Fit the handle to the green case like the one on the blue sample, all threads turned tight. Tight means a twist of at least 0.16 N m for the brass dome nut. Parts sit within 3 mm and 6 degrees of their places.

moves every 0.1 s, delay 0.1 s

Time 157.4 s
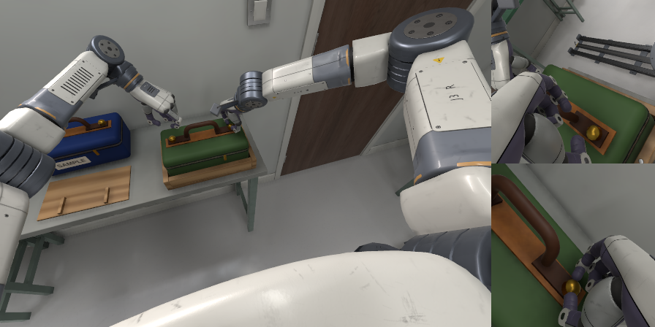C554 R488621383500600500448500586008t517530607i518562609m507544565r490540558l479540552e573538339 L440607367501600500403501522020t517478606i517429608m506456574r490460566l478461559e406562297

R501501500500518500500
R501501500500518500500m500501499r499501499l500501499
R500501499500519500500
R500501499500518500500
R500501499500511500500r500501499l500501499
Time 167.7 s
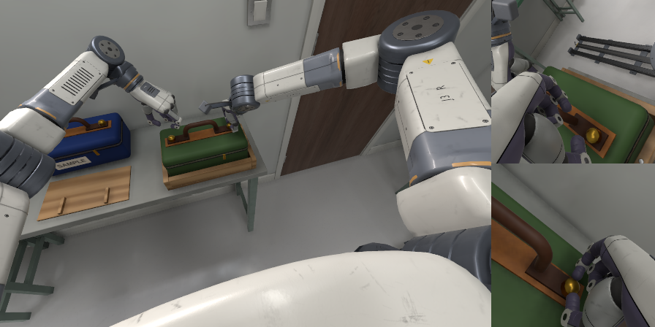C554 R487621384500600500466500594008t514531606i519563608m507544563r490542557l479541551e570539340 L440607367501600500403501522020t517478606i517429608m506456574r490460566l478461559e406562297

hold
hold
R500502500500509500500t506514493m500501500r500501499l500501499
R501501499500515500500
R501501499500512500500
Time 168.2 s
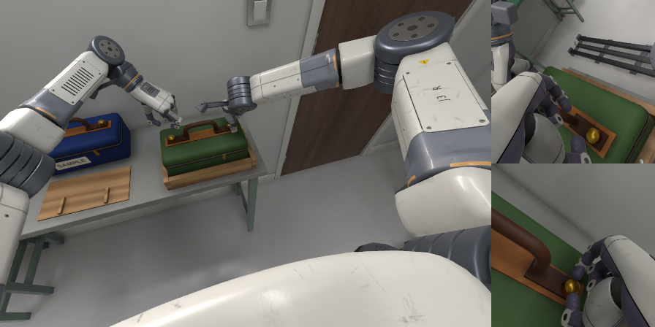C554 R487621384499600500477500597008t514531606i519563608m507545563r490543556l478542551e568540340 L440607367501600500403501522020t517478606i517429608m506456574r490460566l478461559e406562297

hold
hold
hold
R500502501500509500500
R500501501500516500500t507514492e485499502
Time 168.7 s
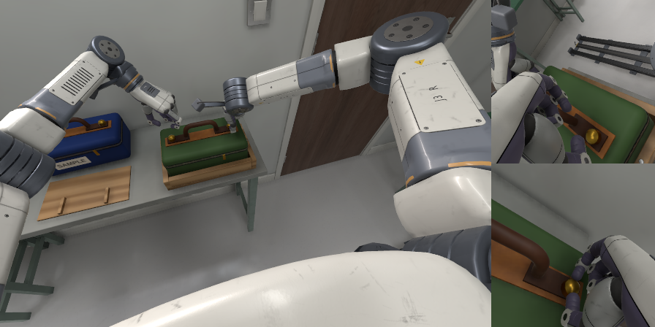C554 R487621383499600500486500599008t514531606i519563608m507545563r490543556l478542551e566540341 L440607367501600500403501522020t517478606i517429608m506456574r490460566l478461559e406562297

R500501501500513500500
hold
hold
hold
Rt504508497i501492497 L500500501500492500500
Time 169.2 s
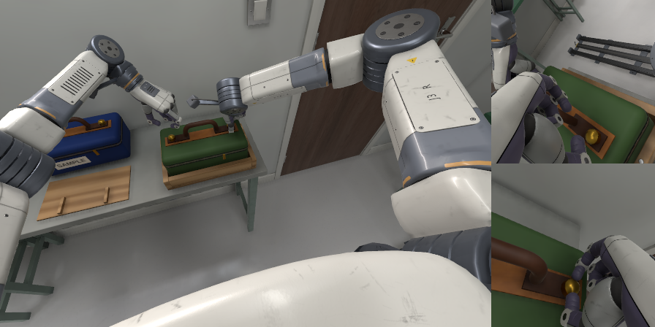C554 R487621383499600500496500600008t515531606i519563608m507545563r490543556l478542551e563539341 L440606367501600500403501522020t517478606i517429608m506456574r490460566l478461559e406562297

Rt499500500i500499500 L499500501500482501500
R499495500t500498500i500502500 L499501500500467501500
R500489500t500495500i500505500 L500501500500455500500e458508468
R502481500t500489500i499511500m500499503r500499502l500499501 L500500499500450499500
R505475500t500491500i498509500m500499506r500497503l501497503 L500499499501451499500
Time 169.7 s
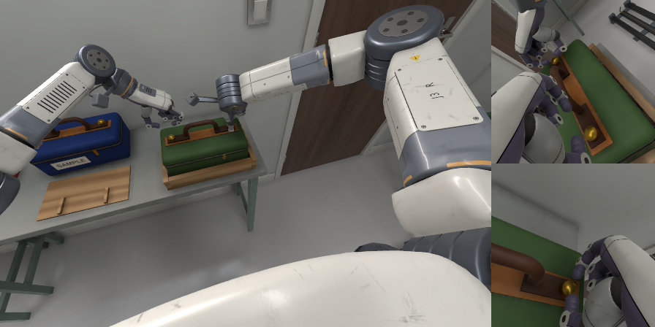C554 R488617383500600500497500600016t515526606i519568608m507545563r490543556l478542551e565537340 L440607367499600499408499460020t517478606i517429608m506456574r490460566l478461559e390565285

R515473500t501495500r500498506l500499504 L501499499501454499500
R527473500m500500506r500499504l500499503 L502500500500455499500
R535474500m499500505r500500503l501499506 L501500500500455500500e491496491
R536475499t501500500m499499505r500501504 L501500500500456500500
R536475499 L501500500500455500500
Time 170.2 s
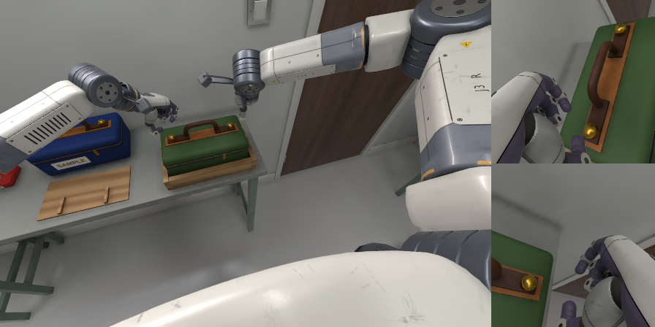C554 R501603383499600500497500600023t516521606i517573608m506544572r490540562l479539558e579530336 L440607367500600500467500406020t517478606i517429608m506456574r490460566l478461559e382564278

R538473499r500500502 L500500501500452500500
R539472500r500500502 L500500501500449500500
R532478500 L501500501500447500500
R521486500r500500501 L501500501500446501500e534502529
R509494500 L499501501500447501500
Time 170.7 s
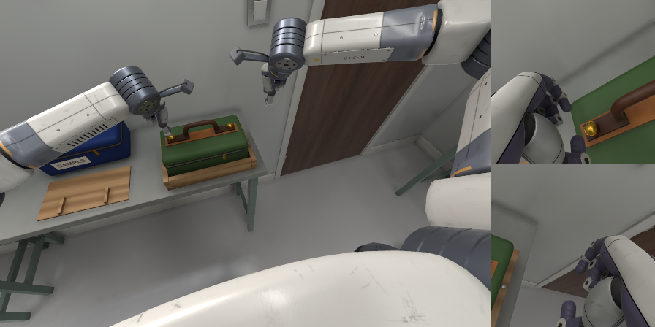C554 R518591383499600500497500600023t516521606i517573608m506543574r490541566l479539559e596527327 L440606367501600501555500416020t517478606i517429608m506456574r490460566l478461559e393565288

L499501501499449501500e540501527
L500501500499460500500
L500501499499474500500e522496514
L499507498499486500500
L499512498
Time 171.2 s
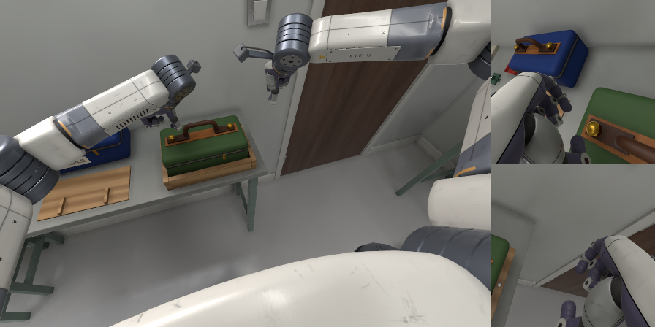C554 R519590383499600500497500600023t516521606i517573608m506543574r490541566l479539559e596527327 L440607367500600501593500464020t517478606i517429608m506456574r490460566l478461559e407565297

L499516499
R500500500 L499515499
L500510499
hold
hold
